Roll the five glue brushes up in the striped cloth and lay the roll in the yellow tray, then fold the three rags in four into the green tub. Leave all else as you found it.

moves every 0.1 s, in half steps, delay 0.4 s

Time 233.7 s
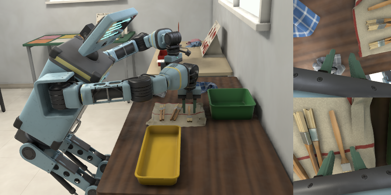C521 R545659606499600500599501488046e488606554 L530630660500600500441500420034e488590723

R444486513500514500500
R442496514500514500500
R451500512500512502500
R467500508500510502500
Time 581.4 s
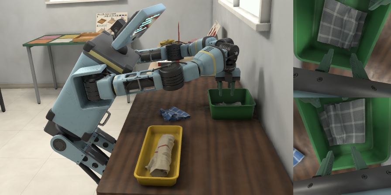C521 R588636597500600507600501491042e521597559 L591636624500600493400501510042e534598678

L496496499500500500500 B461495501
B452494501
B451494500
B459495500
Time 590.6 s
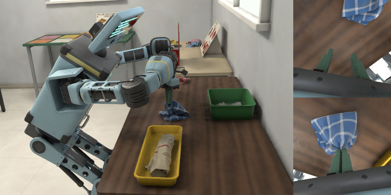C521 R519642596500600500552501415003e484601529 L513637643498599490412494453045e506605723

hold
hold
hold
R502488501500502500500 L500496508500504498500
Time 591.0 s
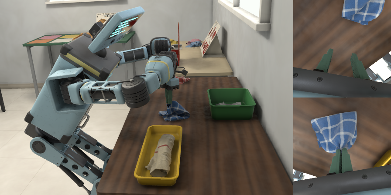C521 R519642596500600500552501415003e484601529 L513637643498599490412494453045e506605723

R505472503500504500500 L500492518500506498500
R506454507500508498500 L499486529500508500500
R509442510500510498500e502460518 L498482535500512500500e493498514
R511436510500510500500e498442519 L497480538500514498500e486488534
R509436510500510500500e496442519 L497482540500512498500e483484539
R505436511500510500500e497452521 L497480538500512498500e480478536
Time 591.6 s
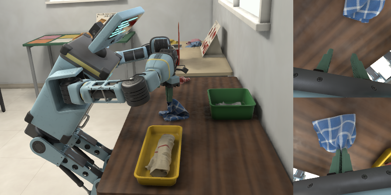C521 R520638597500600500550500413003e484600530 L513636646499599489411494455045e505605725

R500438510500512500500e497458521 L495484532500514500500e480476529
R496436511500514502500e491448521 L496484526500516498500e484482526
R491438512499518504500e489446523 L493484524498516499500
R485440514499522504500e491456523 L491486521498516499500
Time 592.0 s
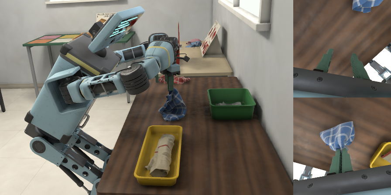C521 R522624599501600500543500410003e484589534 L512632654499599489407495464045e502602732

R481440515499522504500e493464522 L492488516498518499500
R477440514501522506500e492466520 L491488512498518499500
R473442515501522506500e490466519 L490488511498518499500
R467448516499522506500 L490490511498518499500
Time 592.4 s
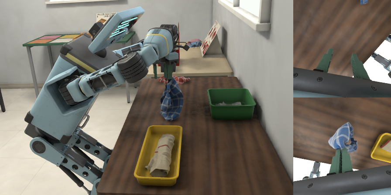C521 R520611602499600500532500405003e482579539 L511628660499599488403496475045e498599738

R461454517499524506500 L490492511498520499500
R453464517498522509500 L489494507495520497500
R444472515498522511500 L488496503493518497500
R438480517498520511500 L490498502493516497500
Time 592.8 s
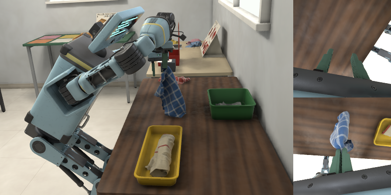C521 R515598605495600501516502401003e480571543 L509626662499599486401497489045e497599741

R438484517500520510500 L492498500493516497500
R447490512500516510500 L494500499494512499500
R463494509499512506500 L496500499496508499500
R482498504
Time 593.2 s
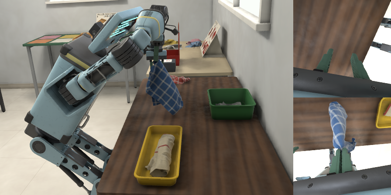C521 R504590608489599501499501400003e478566545 L506625664498598483400499503045e495600743

R494498501 L500500500500502500500
R500500500500500502500
hold
hold
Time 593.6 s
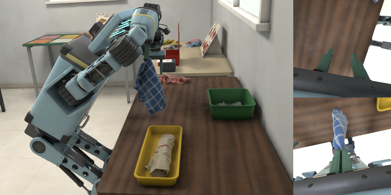C521 R494588611484599502488500401003e475564544 L505624664498598479401501511045e494602745

hold
hold
hold
hold
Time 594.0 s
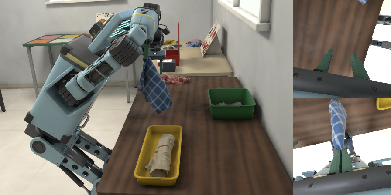C521 R494588611483599502488500401003e475564544 L505625664498598479401500512045e494602745

hold
hold
hold
hold
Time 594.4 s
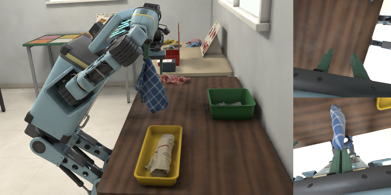C521 R494589611483599502488500401003e475564544 L505625664498598479401500512045e494602745

hold
hold
hold
hold
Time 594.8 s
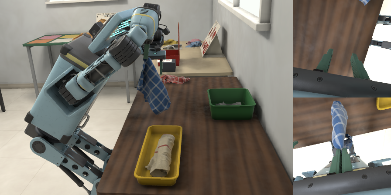C521 R494589611483599502488500401003e475564544 L505625664498598479401500512045e494602745

hold
hold
hold
hold
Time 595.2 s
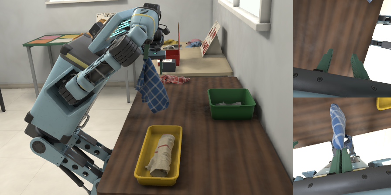C521 R494589611483599502488500401003e475564544 L505625664498598479401500512045e494602745

hold
hold
hold
hold
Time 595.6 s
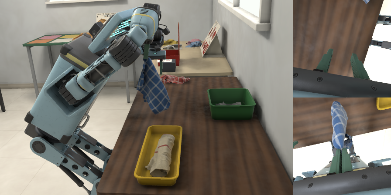C521 R494589611483599502488500401003e475564544 L505625664498598479401500512045e494602745

hold
hold
hold
hold
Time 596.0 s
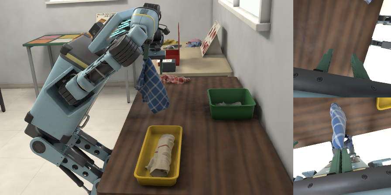C521 R494589611483599502488500401003e475564544 L505625664498598479401500512045e494602745

hold
hold
hold
hold
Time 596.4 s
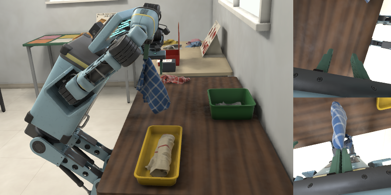C521 R494589611483599502488500401003e475564544 L505625664498598479401500512045e494602745

hold
hold
hold
hold
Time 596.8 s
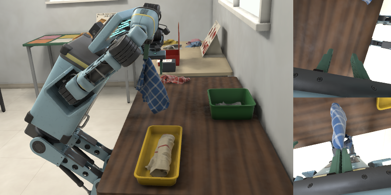C521 R494589611483599502488500401003e475564544 L505625664498598479401500512045e494602745

hold
hold
hold
hold
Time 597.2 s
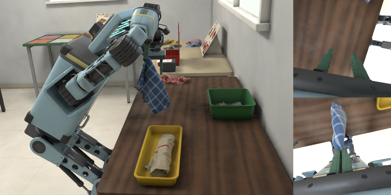C521 R494589611483599502488500401003e475564544 L505625664498598479401500512045e494602745

hold
hold
hold
hold
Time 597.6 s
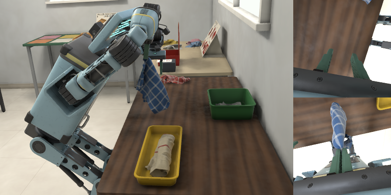C521 R494589611483599502488500401003e475564544 L505625664498598479401500512045e494602745

hold
hold
hold
hold
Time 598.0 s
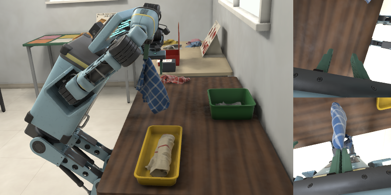C521 R494589611483599502488500401003e475564544 L505625664498598479401500512045e494602745

hold
hold
hold
R500498498502492500500 L500500500500496500500
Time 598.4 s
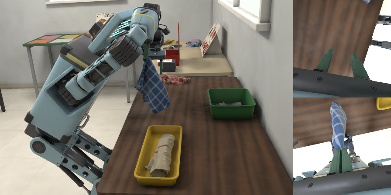C521 R494589611483599502488500401003e475564544 L505625664498598479401500512045e494602745

R497498497504484499500 L500502498502492501500
R494498493504474499500 L500502498502490501500
R494498493504468499500 L499504496502486501500
R494498493506464501500 L499504496503484503500
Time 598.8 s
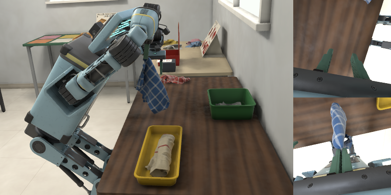C521 R494588611483599502489500401003e475564544 L505625664498598479401500511045e494602745

R492500494506464501500 L499504496505484503500
R492498492506464501500 L499504496505484503500
R492498492506464499500 L499504496503484503500
R494498493506464499500e503508493 L500504498503484503500
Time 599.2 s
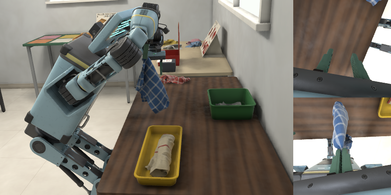C521 R493588610483599502509504401003e476565543 L505625663498598481400499502045e494601744

R494500493506462501500e498502492 L500504498502484501500
R494500493506462501500e496500493 L499504496504484501500
R494500493506464501500e496502493 L499504496505484503500
R494500491506464501500e496502491 L501504496503484503500
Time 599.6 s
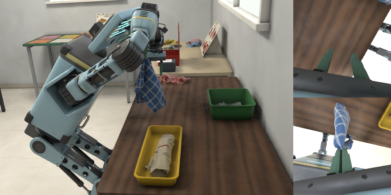C521 R491588608483599502536508407003e478569542 L505626662498599484401496490045e495601743

R494502491508464500500e498502490 L501504496500484502500
R494502493508464500500e498504490 L499504496502484501500
R494502493508464500500e498504492 L499504496502484501500
R494502493506464501500e498504492 L499504496502484501500
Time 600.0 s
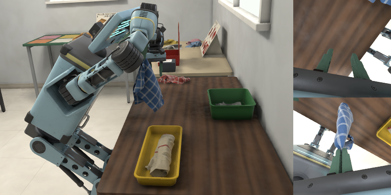C521 R490588607482598502560513421003e478569541 L505627662498599486403495478045e496600741

R494502493506464501500e498504492 L499504496500484502500
R494504493506464501500e500506492 L499504496500484502500
R496506493508464500500e500506492 L500504498502484501500
R496506493508464500500e500506492 L500504498502484501500
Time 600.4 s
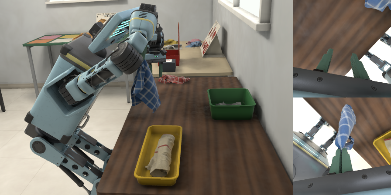C521 R489588605481598503579517441003e477570539 L505628661498599488406494466045e497599740

R497508495506464501500e501508494 L499506496502484501500
R497512495506468501500e503512493 L501506494502482501500
R499520494506472501500e504516491 L500508492502478501500
R504536493504484501500 L499510488504474501500
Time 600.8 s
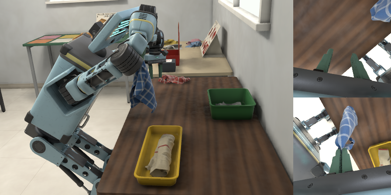C521 R488589603480598503592520466003e477571537 L505629660499599489411494455045e497598740

R507548496 L496514484507472503500e508490484
R506534499500500500500 L499510488504480501500e505488486
R502512500 Le501496498
hold
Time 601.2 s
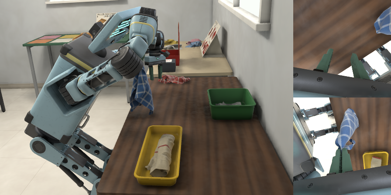C521 R487593602479598503597521488003e477573536 L505630659499600490419494442045e498598738

hold
L500500500
hold
R510510500500500498500 L499500496500496500500
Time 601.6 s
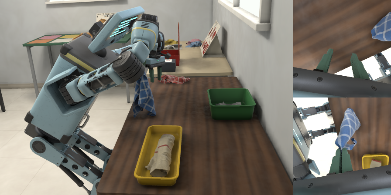C521 R488599602479598503597521489003e479577534 L504632657499600493426495432045e499596736

R528530497e499504496 L498502492500488502500
R542544494499500496500e496504491 L499504488502482501500
R550544492501500494500e503512495 L499506488502480501500
R550540494501500494500e508518498 L499504488502480500500
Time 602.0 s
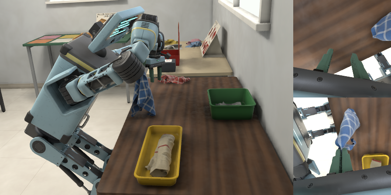C521 R489599602479598503597521489003e479577533 L504632657499600493427495432045e499596736

R550540494499500494500e504508501 L499504488502482500500
R550542494499500494500e500500500 L497504486500482502500
R552540494501500494500e504508501 L497502486500482502500
R552538494501500494500 L499502486502482500500
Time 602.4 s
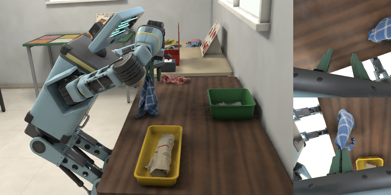C521 R498607600482598502598518489003e479579533 L504633654499600494436495423045e500596733

R552540494499500494500 L499504486502482500500
R550540494499500494500 L498504484500482502500
R550540494499500494500 L499504486500482502500
R550542494501500494500 L496504482502482500500
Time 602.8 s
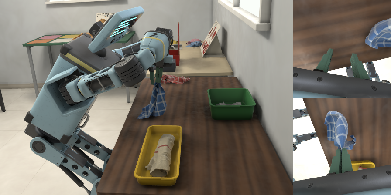C521 R509616599486599502598515488003e480581533 L504633651499600495447496415045e501595730

R550542494501500494500e510518508 L495506479502484500500
R550540492e511516512 L494506473500488500500
R550540494499500496500e511518514 L493506471500488500500
R550542494499500494500e511518514 L495508468502488500500
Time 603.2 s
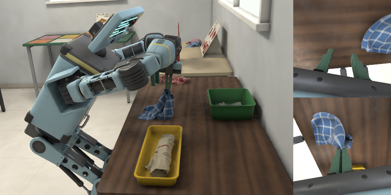C521 R520625598489599501599511488003e483586535 L503634648499600496460496409045e502594727

R550540494 L494508466502490500500
R550540494499500496500 L492506467500490500500
R550542494499500494500 L490508467500488500500
R550540494501500494500 L492508467502488500500e505490468
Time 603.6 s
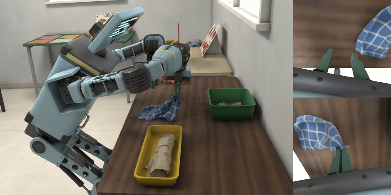C521 R531634597492600501599508488003e485590537 L502636642500600497469497405045e504593721

R550542492501500496500 L492508467502490500500
R550542494499500496500 L492506467502490500500
R550542494499500494500 L493508469500488502500
R544536496 L494506473500490500500
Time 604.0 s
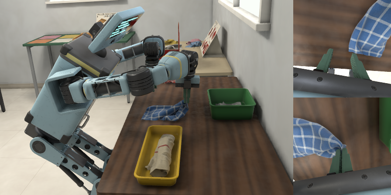C521 R541643596495600500599505488003e488595542 L500637635500600498477498403045e506592714

R534528496 L494506477500492500500
R522516497500500498500 L496502484
L499502494500498500500
R502502500500500498500 L500500500
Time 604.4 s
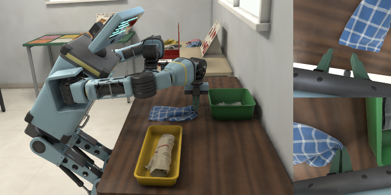C521 R552652594498600500599502488003e491600547 L499639628500600500485500401045e507591706

hold
hold
hold
L501504487500500500493
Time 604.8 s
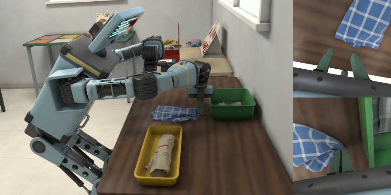C521 R556655594499600500599501488003e493603551 L498640626500600500488500401045e507591702

L504510472
L506518455
L507520443
L506522439
L507524441e496508439
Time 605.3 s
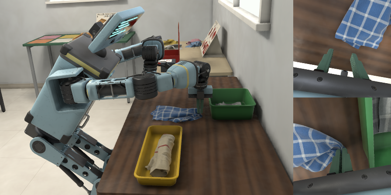C521 R556655594499600500599501488003e493603550 L498640625500600500488500401037e507591702

L507530443e495510446
L506536447e494516450
L502548458e496524458
L501552469
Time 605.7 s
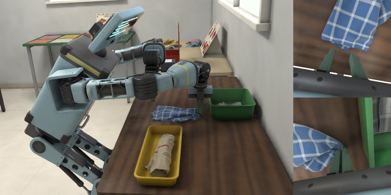C521 R556655594499600500599501488003e493603550 L500644613500600500489500401038e508593690

L500548484
L501534494
L500520498
hold
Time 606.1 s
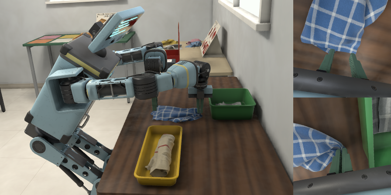C521 R556655594499600500599501488003e493602550 L501652602500600500489500401038e507597680

L500500500
hold
hold
hold
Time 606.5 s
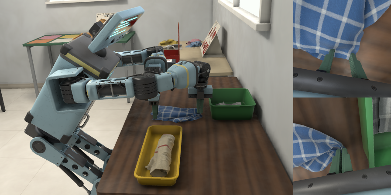C521 R556655594499600500599501488003e493603550 L501660600500600500489500401038e507601677

L500502500
L500504500
L500506500
L500506500
L500506500
L500506500
hold
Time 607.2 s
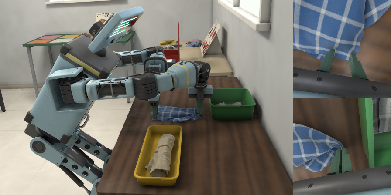C521 R556655594499600500599501488003e493603550 L501660600500600500489500401038e507602677

L500504500
hold
hold
L500504500500500500493
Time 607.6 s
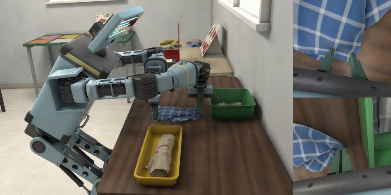C521 R556655594499600500599501488003e493602550 L501661600500600500489500401038e507602677

hold
L500506500500500500493
L500506500500500500493
hold
L500506500498500500493
hold
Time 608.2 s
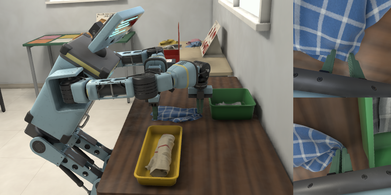C521 R556655594499600500599501488003e493603550 L501661600500600500488500401030e507602677

L500506498500500500493
hold
L500506498500500502496
hold
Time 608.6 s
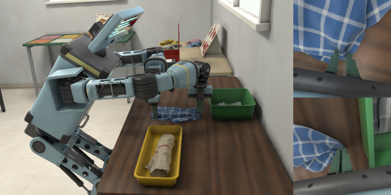C521 R556655594499600500599501488003e493603550 L501661600500600500488500401017e507602677

L500506500498500500497
hold
hold
L500508500
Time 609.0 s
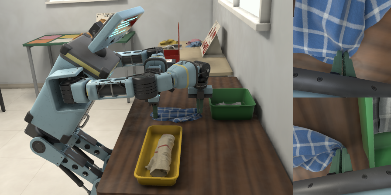C521 R556655594499600500599501488003e493603550 L501661600500600501489501401004e507602677

hold
L500506500500500500504
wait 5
L503492503500502500500
L504480509
L508464515500504500500
L509450520500506502500
L512446524499506502500
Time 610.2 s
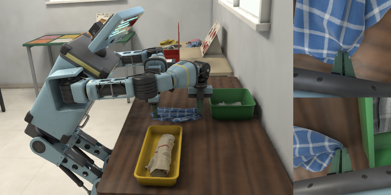C521 R556655594499600500599501488003e493603550 L501661600500600500488500401002e507602677

L513448528498506500500
L514452532494506499500
L512454534490506500500
L513458538488506501500e501482557
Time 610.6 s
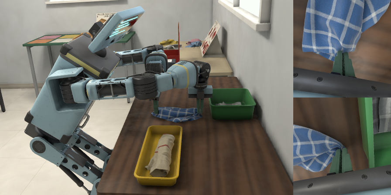C521 R556655594499600500599501488003e493603550 L502654603500600500485500401002e507599680

L514460540490506502500
L514460540488506503500
L516462539488506501500
L516470543488506501500
